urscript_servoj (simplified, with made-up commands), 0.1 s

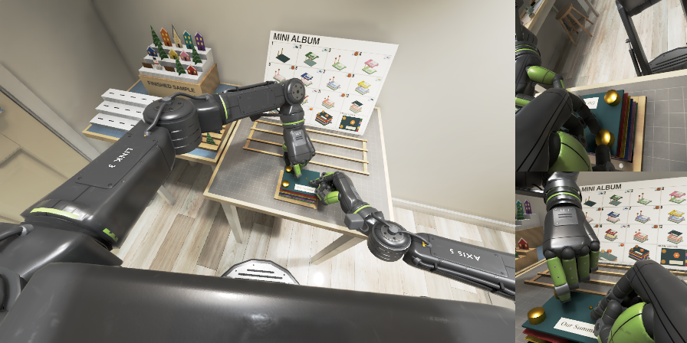R joints 28 70 -78 136 -39 -43 138, 378 -134 63, 38 65 -66, 91 -17 37, 0, tips 21 44 80, 17 50 125, 6 44 74, -10 40 66, -22 39 60. L joints 79 -2 -91 52 119 -91 -103, 433 -70 56, 0 0 -100, 91 41 0, 5, tips 18 -35 106, 17 -65 108, 7 -44 64, -9 -41 57, -21 -41 52. Torso joints 392. Base. Head 5 57. Camera 92 2 548, 55 5 -84, 9 -100 0
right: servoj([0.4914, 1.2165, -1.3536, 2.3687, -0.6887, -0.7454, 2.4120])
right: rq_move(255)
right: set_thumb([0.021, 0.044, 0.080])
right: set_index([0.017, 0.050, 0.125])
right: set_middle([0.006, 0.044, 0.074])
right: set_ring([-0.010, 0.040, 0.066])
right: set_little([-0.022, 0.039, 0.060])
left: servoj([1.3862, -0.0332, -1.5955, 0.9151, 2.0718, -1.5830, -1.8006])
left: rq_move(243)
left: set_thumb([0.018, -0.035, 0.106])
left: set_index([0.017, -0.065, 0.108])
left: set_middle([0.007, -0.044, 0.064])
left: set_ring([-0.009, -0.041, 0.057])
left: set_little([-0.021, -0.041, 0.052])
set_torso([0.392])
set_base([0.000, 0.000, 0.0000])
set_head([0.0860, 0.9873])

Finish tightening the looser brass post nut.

right: servoj([0.4922, 1.2150, -1.3554, 2.3630, -0.6829, -0.7454, 2.4095])
right: set_index([0.015, 0.056, 0.126])
left: servoj([1.3857, -0.0298, -1.5986, 0.9202, 2.0689, -1.5840, -1.7987])
left: rq_move(228)
left: set_thumb([0.018, -0.030, 0.106])
left: set_index([0.017, -0.069, 0.108])
left: set_ring([-0.010, -0.041, 0.058])
set_base([0.000, 0.000, 0.0004])
